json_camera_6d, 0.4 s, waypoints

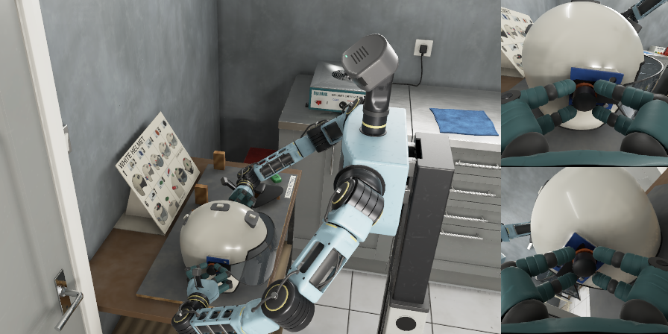R -51 153 1769, -20 51 -84, -61 60 52, 18, tips 19 -17 109, 19 17 109, -19 17 109, -19 -17 109. L -106 285 1551, 22 -50 84, 97 2 -24, 19, tips 19 18 109, 19 -17 109, -19 -17 109, -19 18 109. Base. Camera 1189, 1 -85 -52
{"right": {"position": [-0.051, 0.153, 1.769], "rotation": [-0.767, -0.614, -0.189, -0.609, 0.602, 0.516], "gripper": 0.018, "thumb": [0.019, -0.017, 0.109], "index": [0.019, 0.017, 0.109], "middle": [-0.019, 0.017, 0.109], "ring": [-0.019, -0.017, 0.109]}, "left": {"position": [-0.106, 0.285, 1.551], "rotation": [-0.104, -0.864, -0.492, 0.970, 0.021, -0.243], "gripper": 0.019, "thumb": [0.019, 0.018, 0.109], "index": [0.019, -0.017, 0.109], "middle": [-0.019, -0.017, 0.109], "ring": [-0.019, 0.018, 0.109]}, "base": [0.000, 0.000, 0.000]}

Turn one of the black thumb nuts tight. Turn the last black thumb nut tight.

{"right": {"position": [-0.051, 0.154, 1.769], "rotation": [-0.737, -0.641, -0.217, -0.645, 0.569, 0.509], "gripper": 0.014, "thumb": [0.019, -0.014, 0.109], "index": [0.019, 0.014, 0.109], "middle": [-0.019, 0.014, 0.109], "ring": [-0.019, -0.014, 0.109]}, "left": {"position": [-0.106, 0.285, 1.551], "rotation": [-0.102, -0.866, -0.489, 0.970, 0.022, -0.242], "gripper": 0.015, "thumb": [0.019, 0.015, 0.109], "index": [0.019, -0.014, 0.109], "middle": [-0.019, -0.014, 0.109], "ring": [-0.019, 0.015, 0.109]}, "base": [0.000, 0.000, 0.000]}
